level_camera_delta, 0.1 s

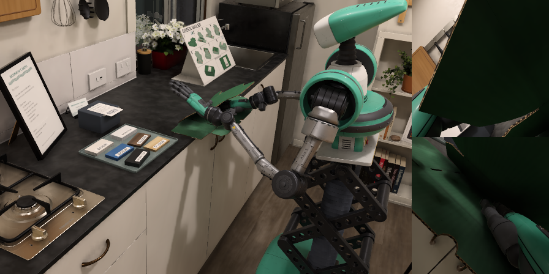R 142 777 1652, -35 93 7, -92 -36 17, 29, tips 55 104 74, 27 143 97, 5 153 102, -18 144 98, -40 123 85. L -66 651 1496, -78 50 38, 39 86 -34, 96, tips 122 -26 41, 27 -143 97, 4 -153 102, -18 -145 97, -40 -123 86. Base. Camera 1631, 3 46 89, 100 -6 0

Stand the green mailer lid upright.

R500505500499500497496t499501500i499499501m499494507r500499502l500499501 L483490510500503496500t500497503i500500501m500499499r500500500 B500500500
